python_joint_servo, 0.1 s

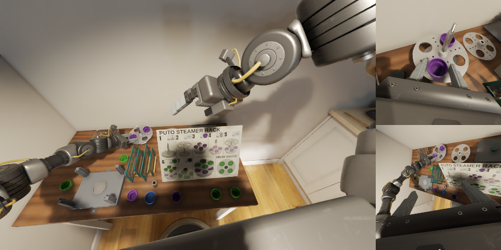R joints 123 34 -76 144 -68 6 22, 394 -78 1301, 39 50 -77, 27 -87 -42, 110. L joints 58 41 -91 68 -9 8 -113, 689 253 878, 59 -56 -58, -70 -72 -1, 54. Torso joints 841. Base. Camera 129 -14 1536, 67 -12 -73, -18 -98 0
right.servo_j([2.153, 0.600, -1.330, 2.511, -1.182, 0.102, 0.387])
right.gripper.move(0.110)
left.servo_j([1.020, 0.713, -1.596, 1.190, -0.161, 0.134, -1.973])
left.gripper.move(0.054)
torso.move(0.841)
base.move(0.000, 0.000, 0.000)

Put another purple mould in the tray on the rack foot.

right.servo_j([2.153, 0.600, -1.330, 2.512, -1.182, 0.102, 0.388])
left.servo_j([1.066, 0.749, -1.608, 1.264, -0.193, 0.105, -1.949])
